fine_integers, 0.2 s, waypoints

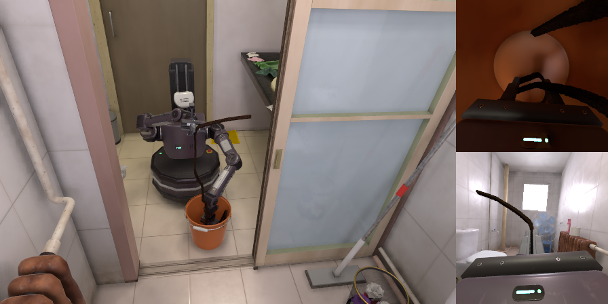R 706 59 914, 94 10 32, 5 -99 16, 4. L 547 134 65, -4 -3 -100, 63 78 -5, 52. Camera 1818 22 1556, -82 13 -56, 13 99 4
70599,5903,91363,17900,2541,25040,380,54698,13441,6484,-10364,-29356,655,5192

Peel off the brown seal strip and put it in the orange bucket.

70604,5905,91371,17875,2517,25032,41,54551,13320,5854,-9933,-29470,1326,5202
